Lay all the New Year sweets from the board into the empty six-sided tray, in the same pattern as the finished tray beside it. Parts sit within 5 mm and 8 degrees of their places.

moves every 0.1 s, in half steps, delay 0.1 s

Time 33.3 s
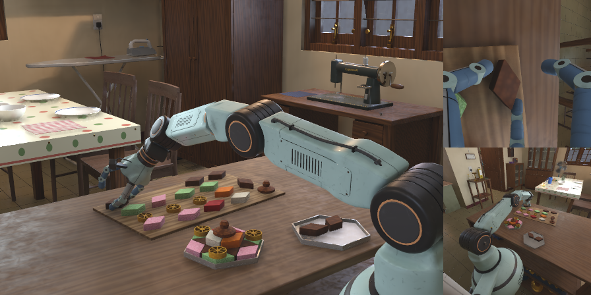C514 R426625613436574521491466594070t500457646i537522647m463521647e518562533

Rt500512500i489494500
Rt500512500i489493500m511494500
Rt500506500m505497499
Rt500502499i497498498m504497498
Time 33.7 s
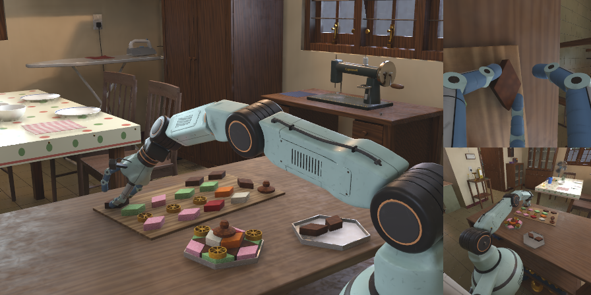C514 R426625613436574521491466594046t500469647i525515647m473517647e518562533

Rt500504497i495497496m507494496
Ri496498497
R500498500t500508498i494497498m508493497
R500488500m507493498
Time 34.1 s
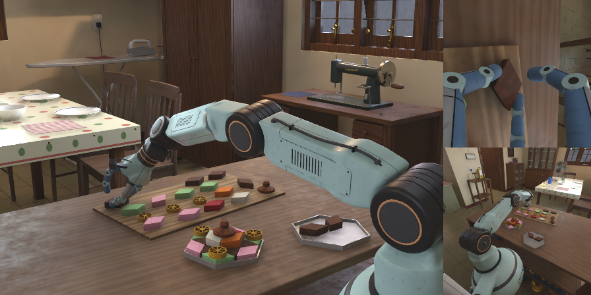C514 R426625613436574521491466594041t500469646i521512644m475516646e518562533

R504476499500498500500
R528468489500490500500
R559466479500480500500
R585470470500472500500
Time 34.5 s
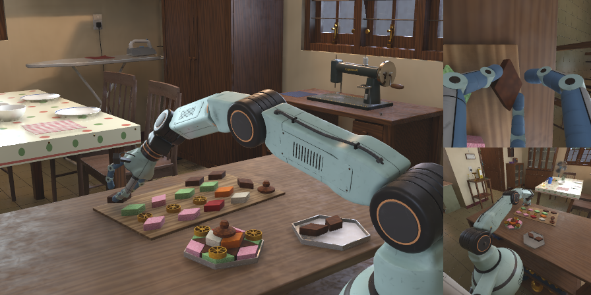C514 R430620612435574517486466593037t500470646i517510643m475517646e520556533

R600482464500466500500m507491497
R611488459499462498500
R615492458498460499500
R615492458498458499500
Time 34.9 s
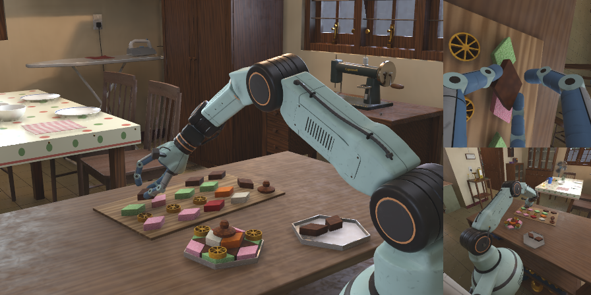C514 R452616603433574501463466586037t500470646i516510643m475516646e529537531

R617494457500458500500
R617496455500458500500
R618498455498458499500m506491498
R617498457498458499500
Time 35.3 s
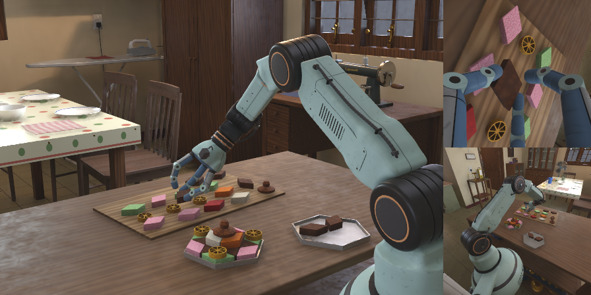C514 R477615593435574481439465571037t500470646i516510643m475516646e540528532

R617500457499458498500
R615500458499458498500
R615500458498458499500
R619502457498458499500
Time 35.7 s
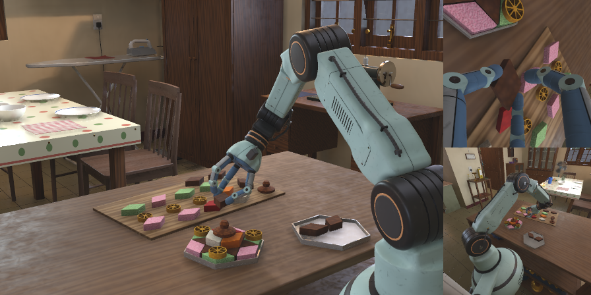C514 R502614583444574463421465550037t500470646i516510643m474516647e550523533

R617502455499458498500
R617502455499458498500
R617504457499458498500
R617508457499456498500
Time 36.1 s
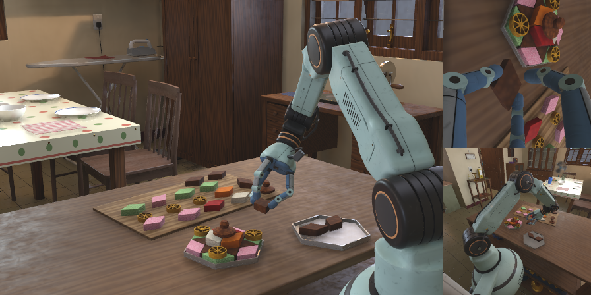C514 R528615573457574448410465525037t500470646i516510643m474516647e559520534

R617508455499456498500
R615508456499458496500
R617510455499458496500
R607514460499460498500
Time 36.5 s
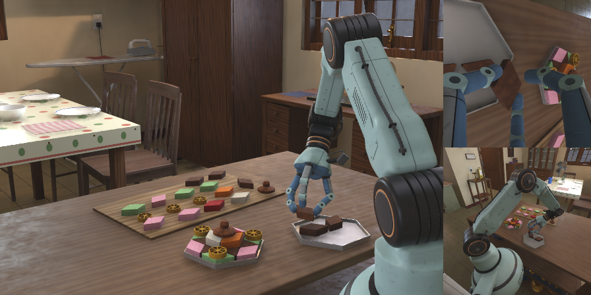C514 R553616563475574438406466496037t500470646i516510643m474516647e566517534

R594516465499466498500
R566518475499476498500
R540518486499484498500
R519512495
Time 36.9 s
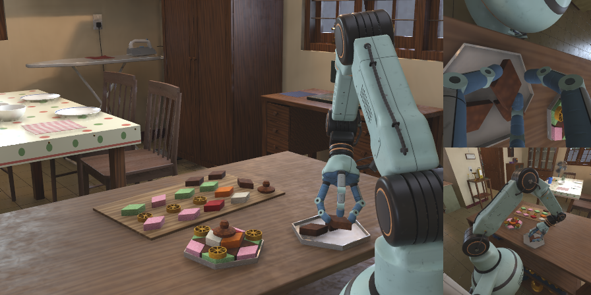C514 R570619557488574434409466478037t500470646i516510643m474516647e571515533

hold
hold
R500500500
hold
R499502498501504498500
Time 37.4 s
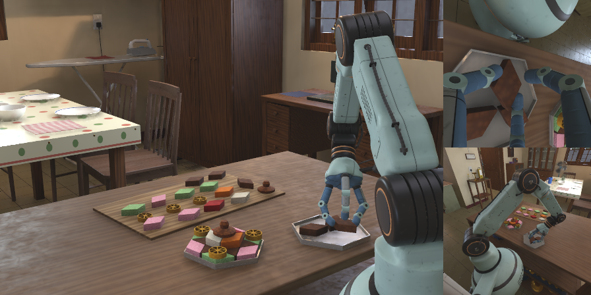C514 R572621556491574434409466475037t500470646i516510643m474516647e572516534

R498504499501510498500
R498506499501514498500
R499508498499514498500
R499510498500508500500
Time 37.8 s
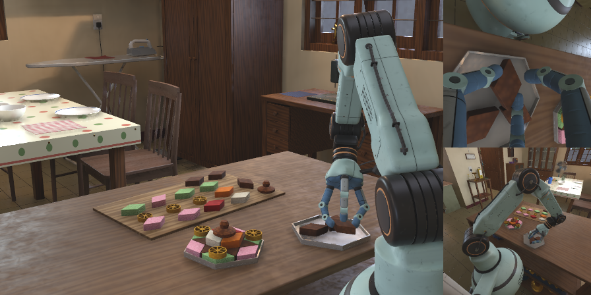C514 R572622556488575435407468480037t500470646i516510643m474516647e573516533

R500514500
R500514500
R500512500
R500506500
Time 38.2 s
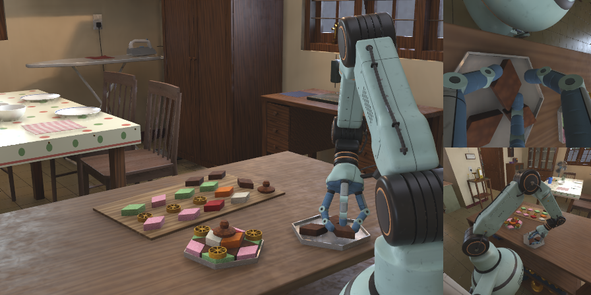C514 R572625555485575435407468484037t500470646i516510643m474516647e573517535

hold
hold
Rt500504499m503495499
R500498500t500501500m501500500
Rt500498500i502501500m498501500
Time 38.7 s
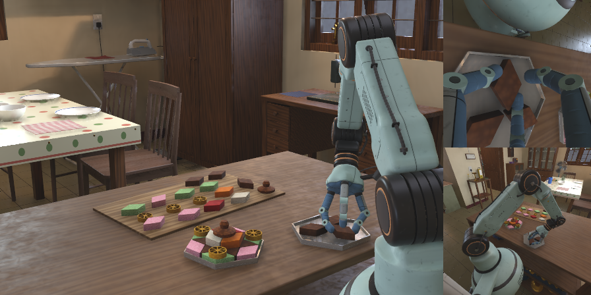C514 R572625555485575435407468484038t500470647i516510643m474516647e573517535

R500496500t500496500i504502501m497502500
R499492498t500489500i513508502m491504500
R499486498t500489499i517509502m490505499
R497476503500502500500t500492500i515509502m493504499
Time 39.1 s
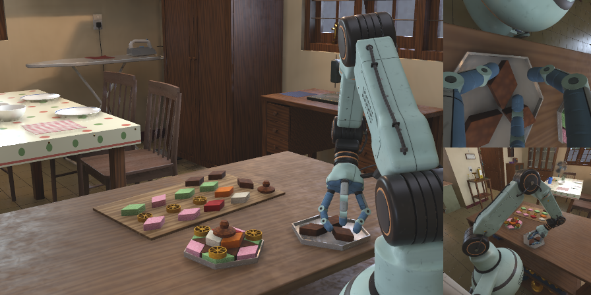C514 R572624555485575435407468484052t500463647i523514645m468519647e573517534

R489468513501506498500t500497500i510506501
R461470541507522494500i505503501m499500500
R434474571512538491500
R421482587512544491500
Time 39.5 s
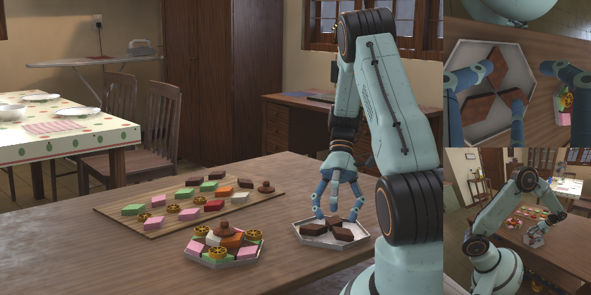C514 R568618559482577439405470490068t500457647i535521646m463522646e572514532

R416488590513546493500i501500500
R418492589511548495500
R416494590510550497500
R418498591510550497500
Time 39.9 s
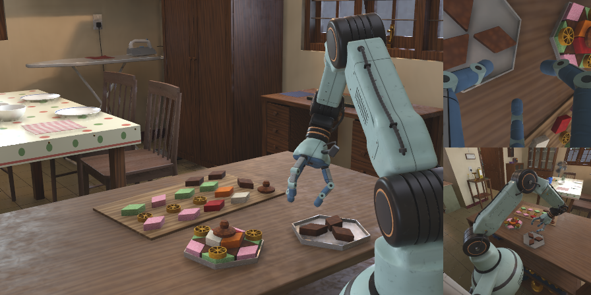C514 R548615581468584456406476524069t500457647i536521646m463521647e568517534

R416498592508550500500
R418498589507550502500
R418500589505552503500
R416502590505552505500
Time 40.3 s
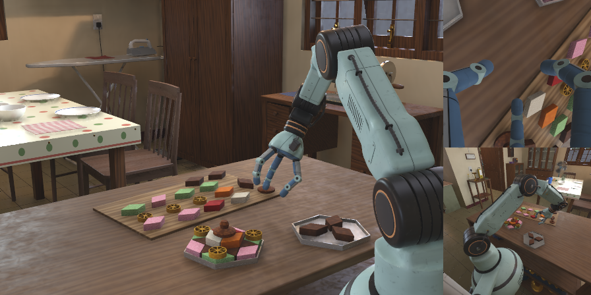C514 R530614601455586474420475555069t500457647i537521646m463521647e563523538

R416504590504550507500
R416504592503550510500
R416506590503550512500
R416508590502550514500
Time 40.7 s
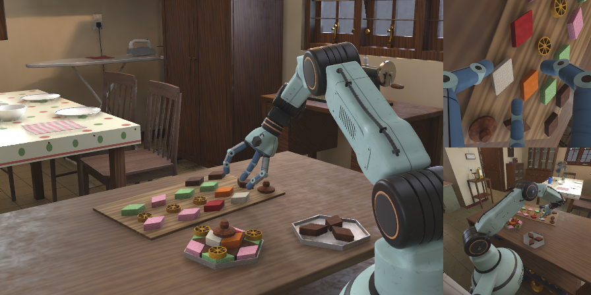C514 R514614619447584491443471577069t500457647i537521646m463521647e558532543

R416510590502550514500
R423512584500546516500
R431514576500540516500
R452516554501528512500
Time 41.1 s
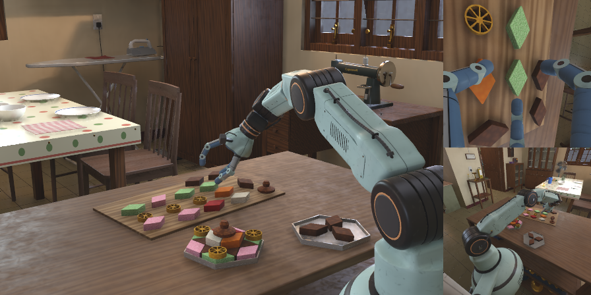C514 R494616640438578513479468592069t500457647i537521646m463521647e553546548

R471514532502518508500
R488508516
R495504505
hold
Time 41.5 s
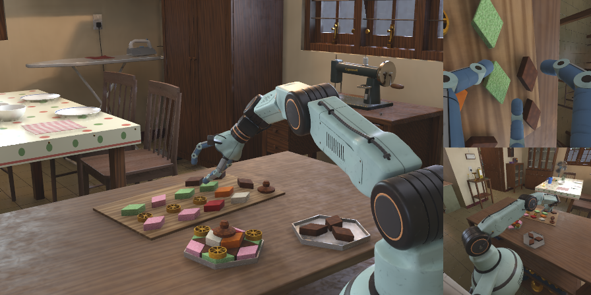C514 R488618646437575521491466594069t500457647i537521646m463521647e550555551

hold
R501508498
R503516497
R502522499
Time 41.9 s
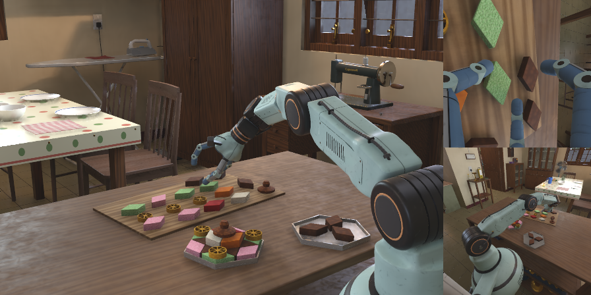C514 R488619646437574521491466594069t500457647i537521646m463521647e550555551

R500524500
R500522500
R500518500
hold
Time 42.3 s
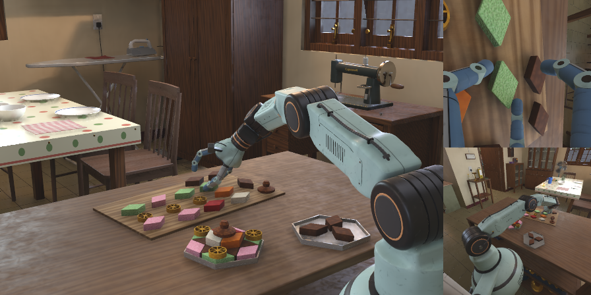C514 R489624646437574521491466594069t500457647i537521646m463521647e550557551

R500504500
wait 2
Rt500512500i490494500m510494500
hold
Rt500512500i490494500m511494500
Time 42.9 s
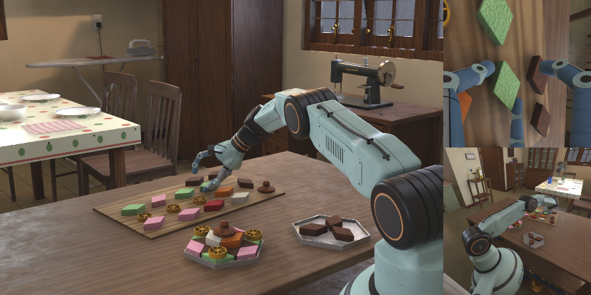C514 R489625646437575521491466594060t500463647i533519647m467519647e550557551

Rt500512500i490494500m511494500
Rt500502499i498499499m502499499
Rt500504498i496498498m505495497
Rt500504497i497498498m507493496
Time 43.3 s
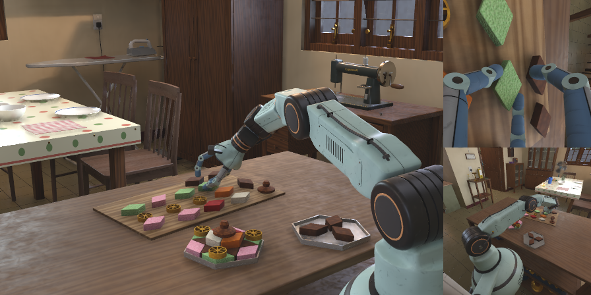C514 R489625646437575521491466594044t500470647i524513646m473517647e550557551

Rt500508498i494497498m509492497
R500494500
R500482500t500508498m507493498
R510470491
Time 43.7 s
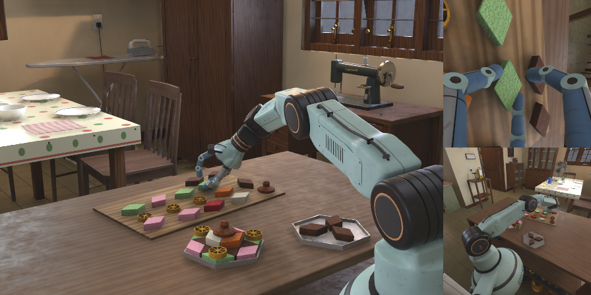C514 R489625646437575521491466594039t500470647i519511644m475517646e550557551

R529464476501504502500m507492497
R549464458501508502500
R568474443500510500500
R581482431498510499500
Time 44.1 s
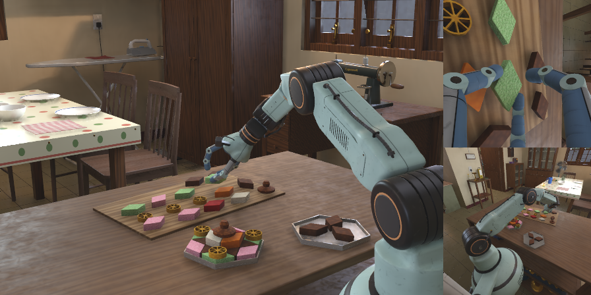C514 R496617640437574524495465594038t500471647i518511644m475517646e552543547

R588490424498510499500
R593494420499512498500m506491497
R593496420499512498500
R595498420498512499500
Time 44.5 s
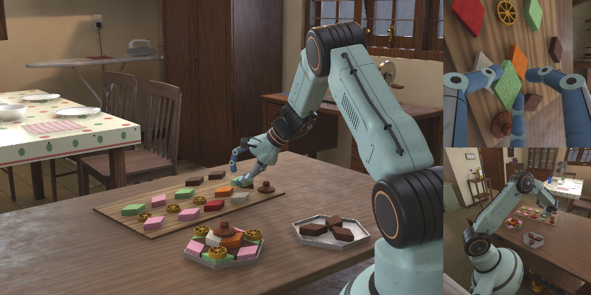C514 R515615623439574530504465594038t500471647i518511644m474516646e558521535

R593500420498512499500
R595502420498512499500
R593504422498512499500
R593506422498512499500
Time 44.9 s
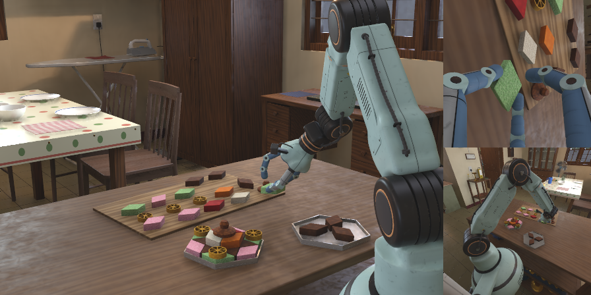C514 R536615606442574535512466593038t500471647i518511644m474516646e567508524

R593510422498512501500
R588514425498510501500
R581518429499510498500
R563520447499508498500
